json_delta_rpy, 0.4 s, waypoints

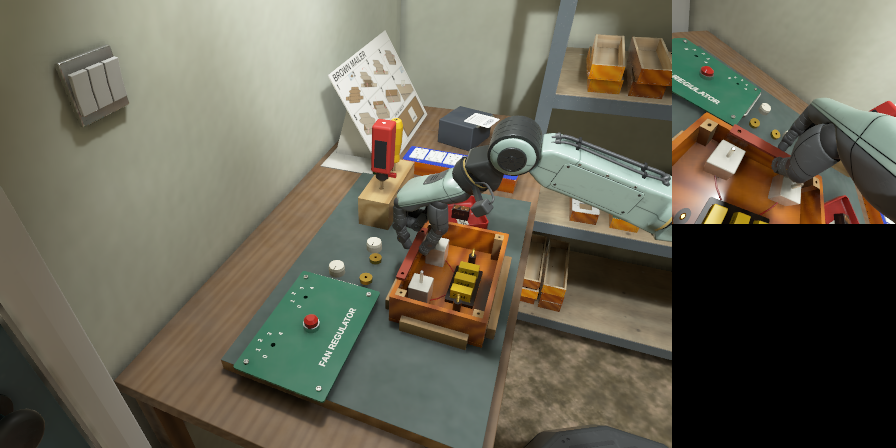R 312 461 97, 4 5 -100, 57 82 7, 4, tips 20 39 149, 21 70 150, 8 52 90, -14 48 79. Base. Camera -342 648 649, 80 -5 -60, -10 -99 -6

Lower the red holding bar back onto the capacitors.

{"arm": {"position": {"x": -1.9, "y": -2.5, "z": 19.8}, "grip": 0.00, "thumb": {"thumb_x": 0.8, "thumb_y": 10.5, "thumb_z": -3.3}, "index": {"index_x": 2.0, "index_y": -9.0, "index_z": -3.0}, "middle": {"middle_x": 0.0, "middle_y": -0.7, "middle_z": -6.9}, "ring": {"ring_x": 0.0, "ring_y": 0.0, "ring_z": -5.6}}, "base": {"forward": 0.2, "left": 0.0, "turn_left": 0.0}}
